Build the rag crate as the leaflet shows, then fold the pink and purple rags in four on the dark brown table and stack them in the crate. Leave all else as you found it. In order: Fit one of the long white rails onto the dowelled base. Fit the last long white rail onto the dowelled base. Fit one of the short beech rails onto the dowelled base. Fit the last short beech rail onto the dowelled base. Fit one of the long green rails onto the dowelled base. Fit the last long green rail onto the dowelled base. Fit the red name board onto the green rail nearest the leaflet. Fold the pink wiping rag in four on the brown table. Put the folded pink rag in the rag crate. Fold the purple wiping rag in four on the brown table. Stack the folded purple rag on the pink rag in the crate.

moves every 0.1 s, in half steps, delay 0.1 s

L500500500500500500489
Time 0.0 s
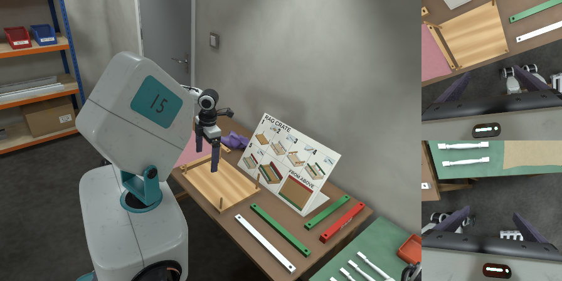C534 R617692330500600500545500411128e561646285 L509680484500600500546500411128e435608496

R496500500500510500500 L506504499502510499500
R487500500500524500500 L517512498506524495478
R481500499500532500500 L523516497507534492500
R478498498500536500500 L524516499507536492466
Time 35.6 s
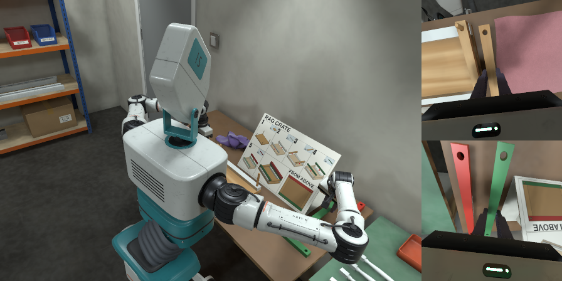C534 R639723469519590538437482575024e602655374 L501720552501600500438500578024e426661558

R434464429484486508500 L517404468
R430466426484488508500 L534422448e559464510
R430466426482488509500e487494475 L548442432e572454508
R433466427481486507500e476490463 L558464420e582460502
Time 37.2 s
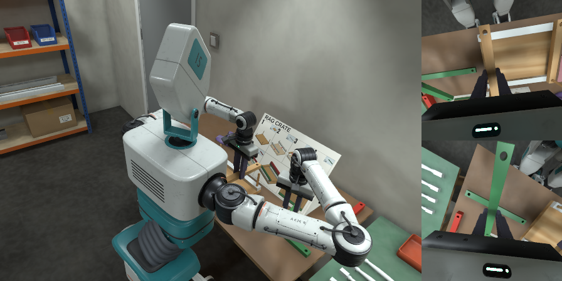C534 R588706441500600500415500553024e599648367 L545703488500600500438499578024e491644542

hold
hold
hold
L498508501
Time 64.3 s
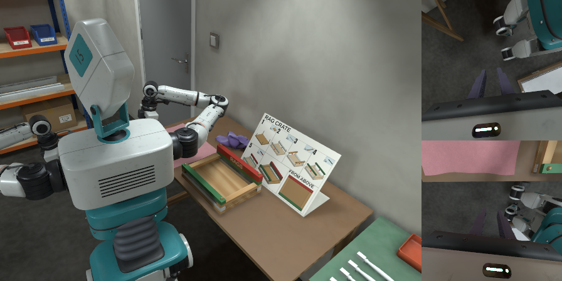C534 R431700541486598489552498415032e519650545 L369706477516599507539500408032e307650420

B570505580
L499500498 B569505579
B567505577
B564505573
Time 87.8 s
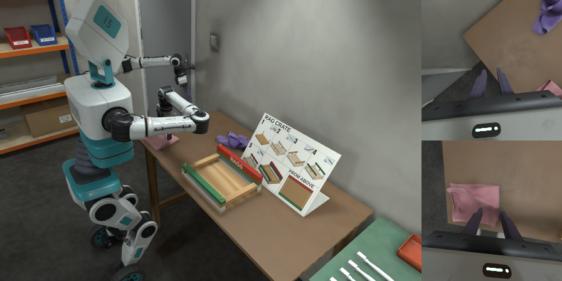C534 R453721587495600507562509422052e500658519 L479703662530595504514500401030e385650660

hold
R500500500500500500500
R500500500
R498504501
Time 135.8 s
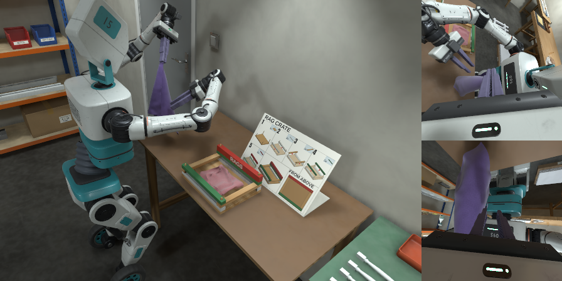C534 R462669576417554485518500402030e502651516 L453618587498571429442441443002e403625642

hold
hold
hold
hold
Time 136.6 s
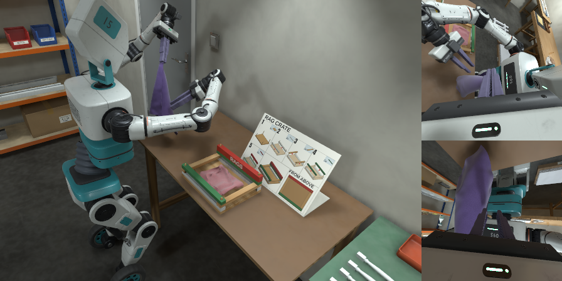C534 R462669576417554485518500402030e502651516 L453618587498571429442441443002e403625642

hold
hold
hold
hold
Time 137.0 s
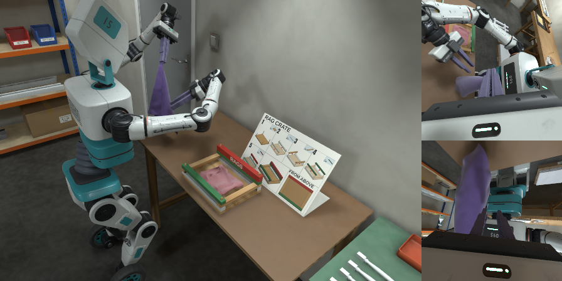C534 R462669576417554485518500402030e502651516 L453618587498571429442441443002e403625642

hold
hold
hold
hold
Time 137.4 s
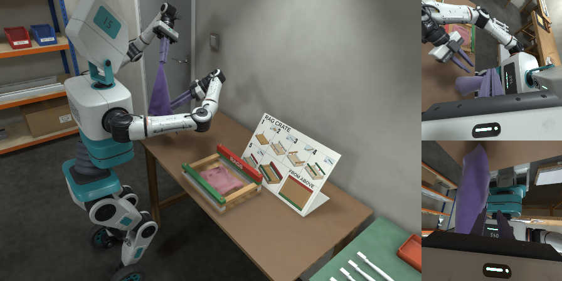C534 R462669576417554485518500402030e502651516 L453618587498571429442441443002e403625642

hold
hold
hold
hold
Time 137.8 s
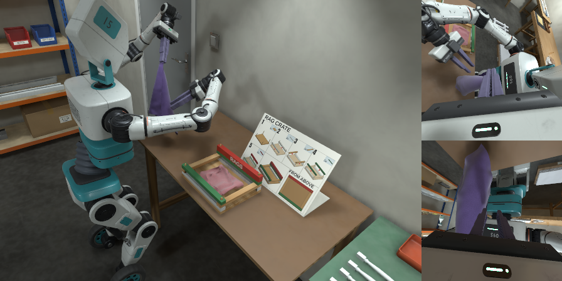C534 R462669576417554485518500402030e502651516 L453618587498571429442441443002e403625642

hold
hold
hold
hold
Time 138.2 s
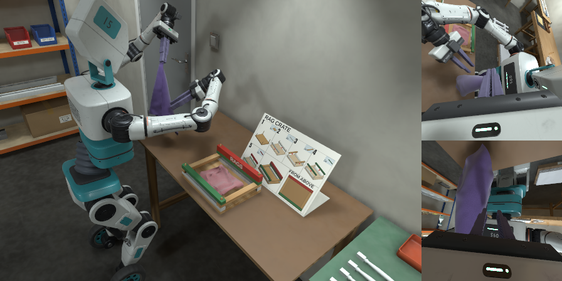C534 R462669576417554485518500402030e502651516 L453618587498571429442441443002e403625642

hold
hold
hold
hold
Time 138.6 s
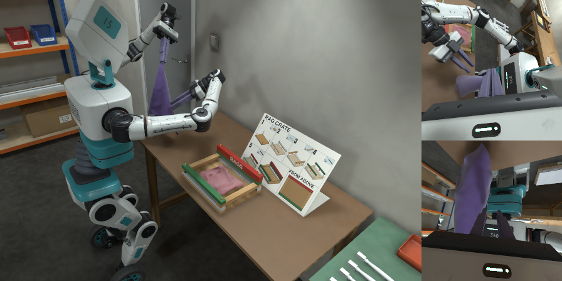C534 R462669576417554485518500402030e502651516 L453618587498571429442441443002e403625642

hold
hold
hold
hold
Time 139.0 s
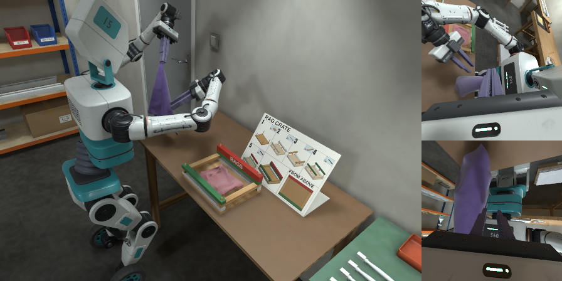C534 R462669576417554485518500402030e502651516 L453618587498571429442441443002e403625642

hold
hold
hold
hold
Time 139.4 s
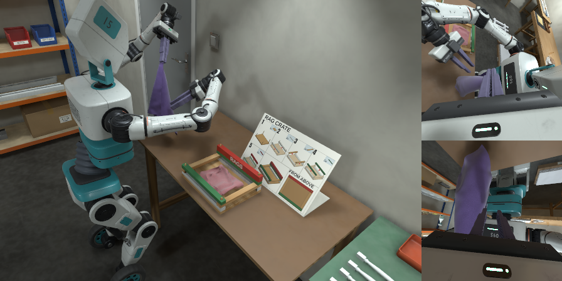C534 R462669576417554485518500402030e502651516 L453618587498571429442441443002e403625642

hold
hold
hold
hold
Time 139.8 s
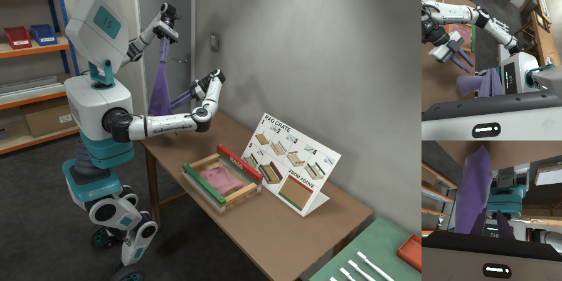C534 R462669576417554485518500402030e502651516 L453618587498571429442441443002e403625642

hold
hold
hold
hold
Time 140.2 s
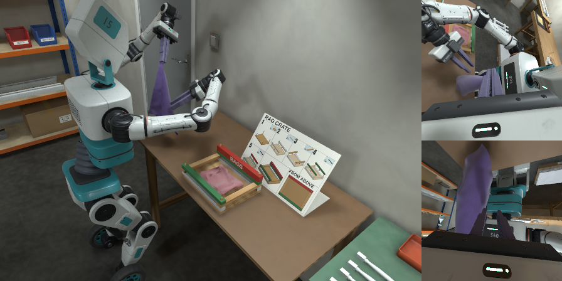C534 R462669576417554485518500402030e502651516 L453618587498571429442441443002e403625642

hold
hold
hold
hold
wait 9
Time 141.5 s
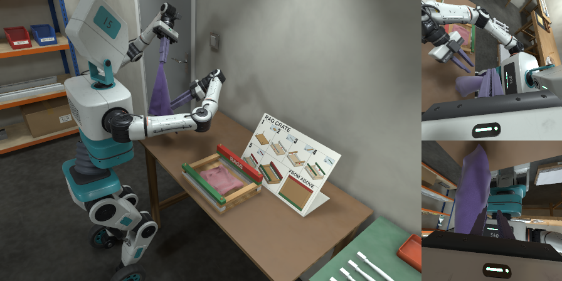C534 R462669576417554485518500402030e502651516 L453618587498571429442441443002e403625642

hold
hold
R481504503500506500497
R464510505500514500494
R459514503500518500500
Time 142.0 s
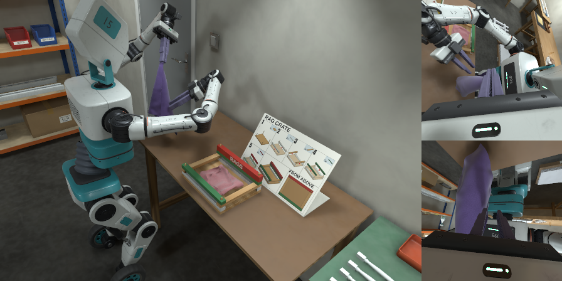C534 R459670577417554487515500401030e502652515 L453618587498571429442441443002e403625642

R461516502500518500500
R462518502501514502500
R467518501501508502500
R469520501500504500500
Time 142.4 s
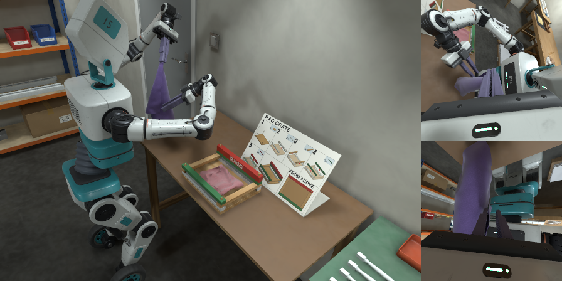C534 R451674577416554497503500400024e504655507 L453618587498571429442441443002e403625642

R470520500
R470520500500500500503
R472518499
R483510498e501500493
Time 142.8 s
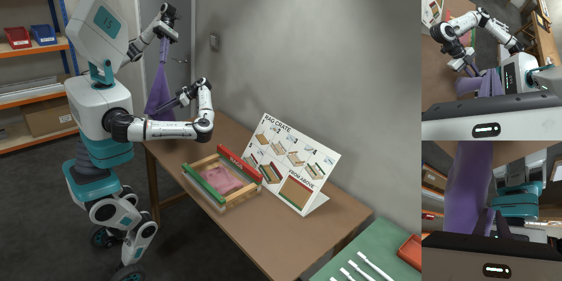C534 R444678577416554498503500400024e504658506 L453618587498571429442441443002e403625642

hold
R500500500500500500495
hold
hold
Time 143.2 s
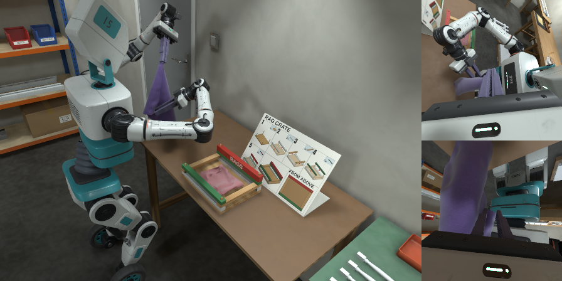C534 R443679577416554498502500400027e504658505 L453618587498571429442441443002e403625643

hold
hold
hold
hold
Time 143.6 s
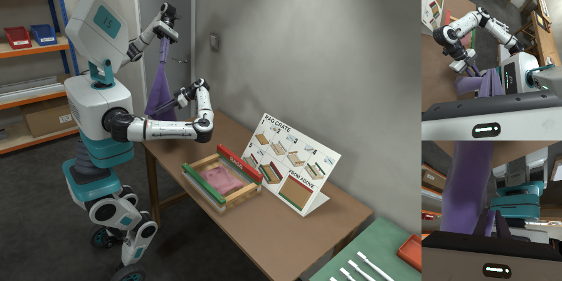C534 R443679577416554498503500400022e504658505 L453618587498571429442441443002e403625643

hold
hold
hold
hold
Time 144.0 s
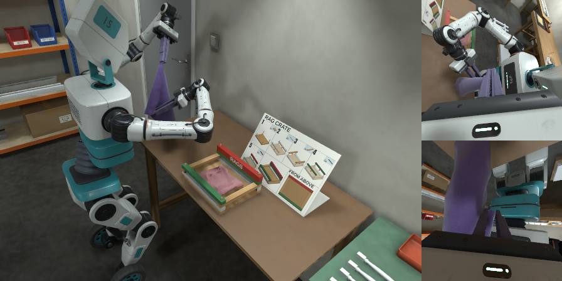C534 R443679577416554498503500400022e504658505 L453618587498571429442441443002e403625643

hold
hold
hold
hold
